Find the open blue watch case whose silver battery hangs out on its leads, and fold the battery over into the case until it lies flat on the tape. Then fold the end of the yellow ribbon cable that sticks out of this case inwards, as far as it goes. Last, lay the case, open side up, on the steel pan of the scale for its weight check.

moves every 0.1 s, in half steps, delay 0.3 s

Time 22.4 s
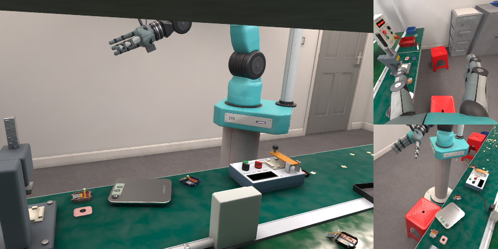C517 R445508481415539464463504593106t500436622i519562623m500562623r481562623

hold
Ri500502499r500502499
Ri500509496r500509496
Ri500512494r500512494
Ri500519488r500519488
Ri500515490r500515490
Ri500511492r500511492
Ri500506495r500506495
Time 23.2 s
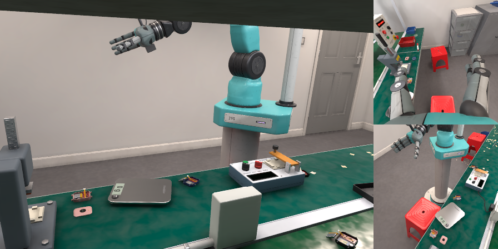C517 R445508481415539464463504593106t500436622i519571619m500562623r481571619

hold
hold
R505508496503494500500t500504500m500496500
R511518492506486501500t500507500m500493500
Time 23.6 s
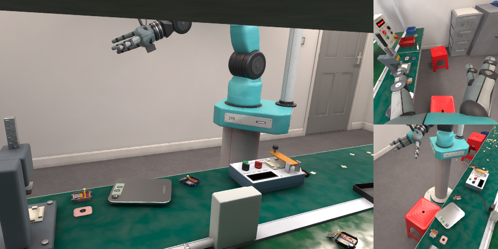C517 R445508481415539464463504593106t500436622i519585610m500562623r481585610

R519530488510478500500t500510500m500490500
R525540484516472501500t500511500m500490500
R530546480517468500500t500510499m500490499
R530546477517466500500t500508499m500489499
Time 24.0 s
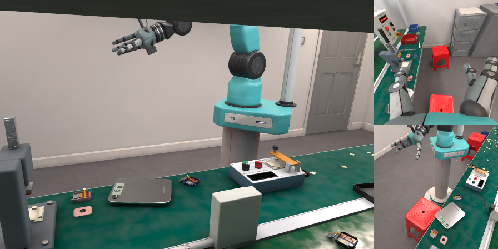C517 R447511479418540460457501590101t500441622i519586609m500557624r481586609

R532546479516464501500t500506500m500489500
R532546479516464501500t500506500m500489500
R529544478516466501500t500506500m500489500
R530544477517466500500t500508500m500488500
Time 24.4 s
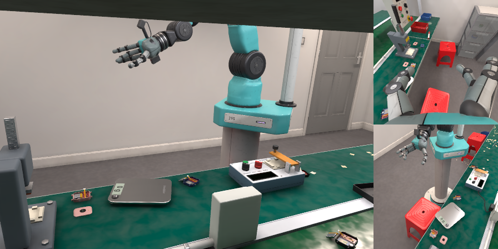C517 R453520475428546448437490577077t500452622i519586609m500544623r481586609

R532546479517466500500t500509500m500488500
R532544479517466500500t500509500m500488500
R530544477516464501500t500508500m500495500
R530544477516464501500t500508500m500495500
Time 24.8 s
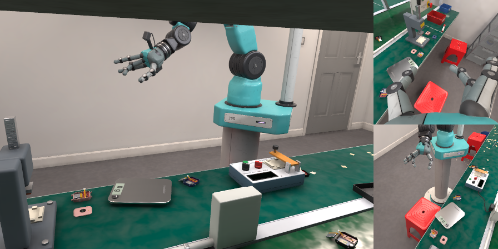C517 R459528471440551438422482561061t500457622i519586609m500533623r481586609

R530544477517466500500t500507500m500497500
R530544477517466500500t500509500m500497500
R530546477517466500500t500510500
R530544477517466500500t500505499m500492498
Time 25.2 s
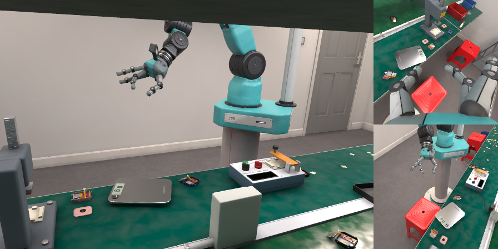C517 R467539465458560432409475534041t500467622i519586609m500523623r481586609

R530542477516466501500t500516495i500496503m500476490r500496503
R530544477516466501500t500503499i500501500m500501500r500501500
R530544477517466500500t500502500
R530546477517466500500
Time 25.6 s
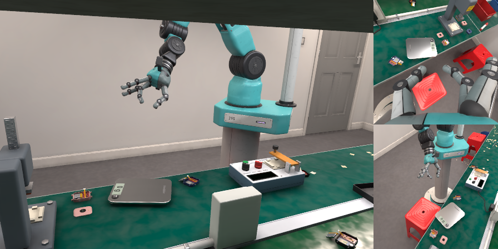C517 R473549460475569432404472507027t500475622i519586609m500517622r481586609

R529546478517466500500
R529544476517466500500
R529544476516466501500
R528546477516468501500
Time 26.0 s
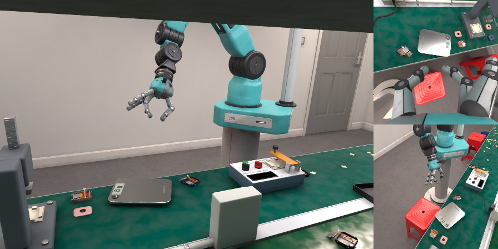C517 R480558456491576436406473480025t500479621i519586608m500519623r481586609

R528548477518468501500
R528548477518466501500
R527548480516466501500
R524548479516466501500
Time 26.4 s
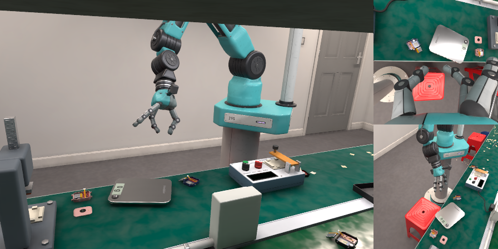C517 R486568451505584445414476455027t500479621i519586608m500520623r481586608

R524550479517466500500
R523552480517466500500
R518550484516470501500
R515548486511476502500
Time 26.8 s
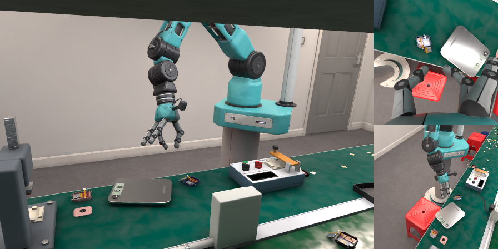C517 R492579446517590459429483432027t500479621i519586608m500520623r481586608

R510538490508484501500
R505528494
R503514498
hold
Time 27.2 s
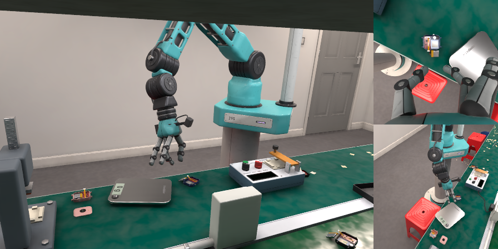C517 R496589444524593473444490418027t500479621i519586608m500520623r481586608

R500500500
hold
hold
R502504499
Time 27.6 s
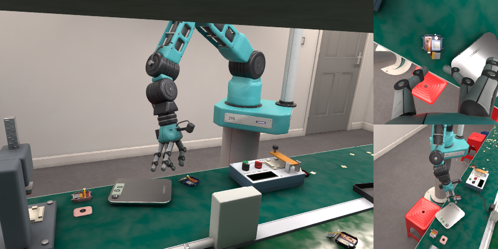C517 R497592443524594474445491417027t500479621i519586608m500520623r481586608

R508524491
R514544482500498500500
R517542480
R516526485
R514510489
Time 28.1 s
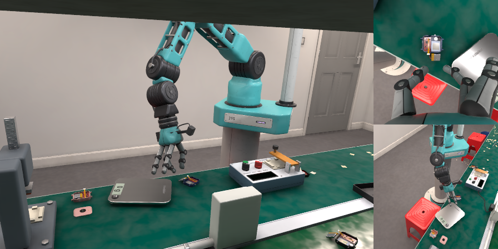C517 R498595442524594474445491417027t500479621i519586608m500520623r481586608

R511504492
R508502494
R503502498
Rt500499501
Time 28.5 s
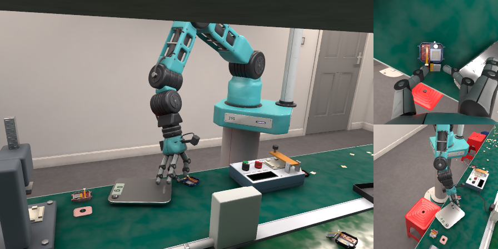C517 R501600439524594474446491416027t500479621i519586608m500520623r481586608

Rt500500501m500499500
Rt500504500m500496500
Rt500504500
Rt500504500m500496500
Rt500504500m500496500
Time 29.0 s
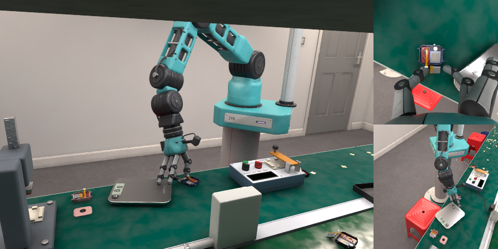C517 R501600438524594474446491416026t500479621i519586608m500520623r481586608

Rt500505500m500496500
Rm500496500
Rt500501500m500499500
R500504497500500503500t500502499i500498501m500498499r500498501
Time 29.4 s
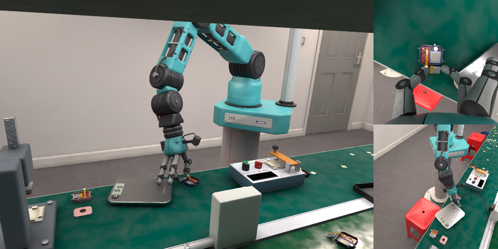C517 R502600438524594474446491416020t500481622i519586608m500516623r481586608

R500502497510500513500t500503499i500497503m500497499r500497503
R503498498518500524500
R503496498523500530500i500498502r500498502
R503494498523500530500
R504494495523500530500
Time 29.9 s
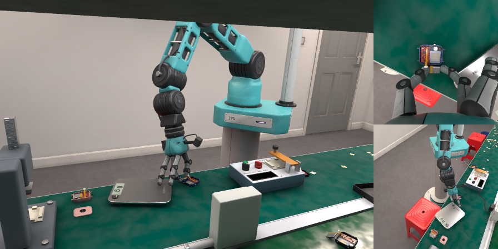C517 R502600438519596479446492416018t500481622i519585610m500515623r481585610

R504494495524500532500i500499501r500499501
R505496496524500532500
R505496496524500532500
R505496496524500532500i500501499r500501499
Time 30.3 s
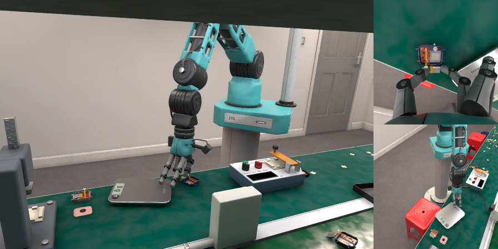C517 R502599438498600495448494415018t500482622i519583612m500515623r481583612

R505498496526500531500
R505498496524500529500
R505498496522500529500t500502500i500501499r500501499
R503498498514500519500t500501500i500501499m500499500r500501499
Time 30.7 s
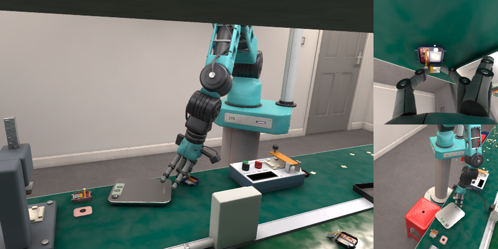C517 R502598438478597510448497414018t500482622i519582612m500515623r481582612

Rt500499500i500501499m500501500r500501499
hold
Rt500499500m500501500
Rt500498500m500501500
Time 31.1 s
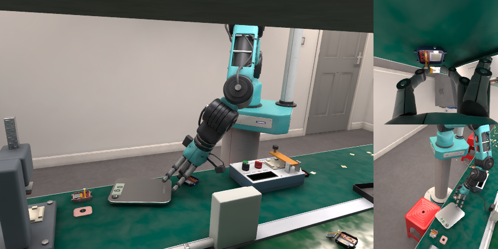C517 R503598437460589524448500414018t500482622i519581613m500515623r481581613

Rt500496500m500503500
Rt500497500i500504497m500504500r500504497
Rt500499500
Ri500505495r500505495
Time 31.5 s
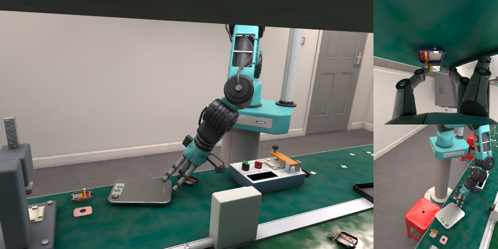C517 R503598437460588524449500414021t500480622i519580614m500516623r481580614

hold
Ri500503497r500503497
Ri500502498r500502498
Ri500502498r500502498
hold
R498500501499500498500i500502498r500502498
R493504510490504490500i500502498r500502498
R486506518480508480500
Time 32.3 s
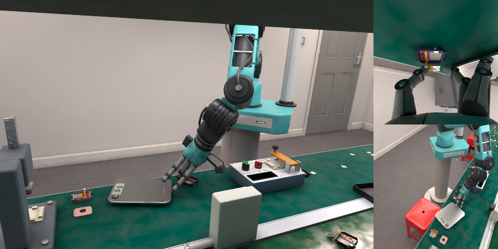C517 R503598437460588524449500414027t500478622i519581613m500520623r481581613

R483504518475508474500
R484504515476506471500i500504496r500504497
R484504512474506469500
R484502509473504470500
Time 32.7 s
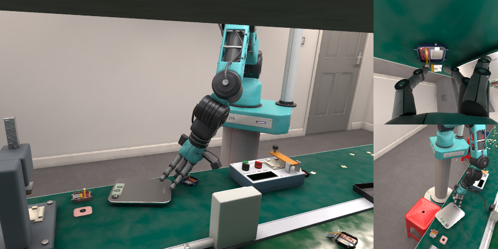C517 R501599439469594517446497416027t500478622i519580614m500520623r481580614

R485502506472504473500r500503497
R485502504471504474500r500503497
R486502501470502473500r500503497
R486502498470500473500
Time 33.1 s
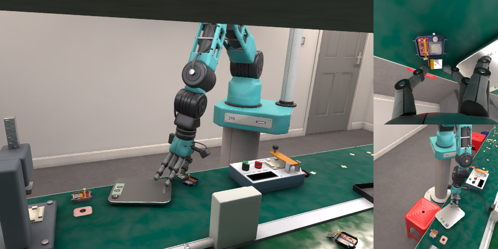C517 R498599441490599499442494419027t500478622i519580614m500520623r481583611

R486500495471500474500r500503497
R488500494472498473500
R492502493472494473500r500503497
R494504492472494473500
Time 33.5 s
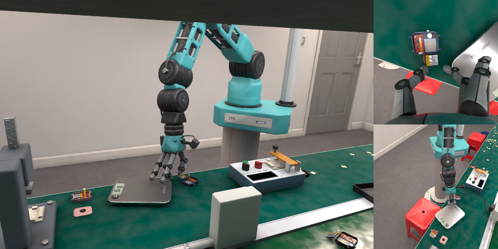C517 R496599441508597478439488422027t500478622i519580614m500520623r481583612

R494504489474494472500m500504501r500506495
R496504491476494471500m500507502
R498504491477494470500m500509502r500503497
R502500493477494470500m500512503r500502498
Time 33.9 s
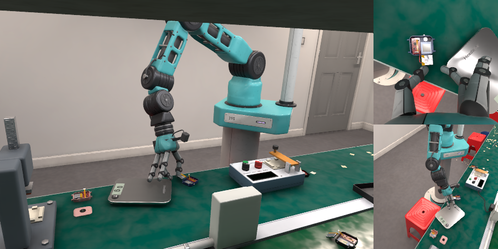C517 R494599439527588461439484422021t500478622i519580614m500515622r481582612

R502494493477494470500i500504497m500513503
R505490494478494471500m500513503r500502498
R511488492486496481500r500503497
R516488488493498490500i500503497m500499500
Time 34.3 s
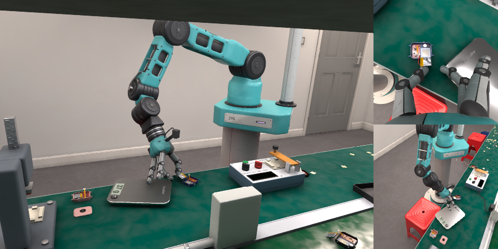C517 R495599438547572449439484422023t500478622i519580614m500516622r481584610

R520490483i500503497m500495499
R521494482499500498500r500502498
R521500482i500502498m500496499
R518506484
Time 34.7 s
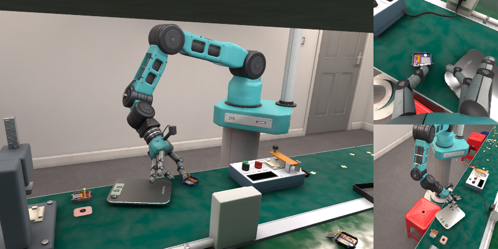C517 R497596435556562444439484422032t500478622i519583611m500525624r481584610

R515512486
R511514492i500502498
R506512495
R503510498t500499500i500504496
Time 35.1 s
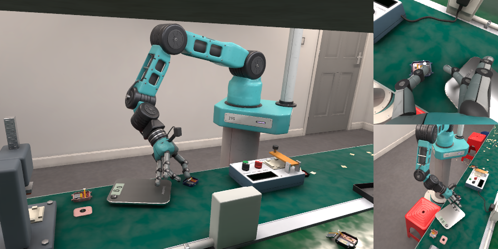C517 R501596432556561444439484422027t500478622i519582612m500521623r481584611

hold
R498500501
R496494505t500497500
R490488510
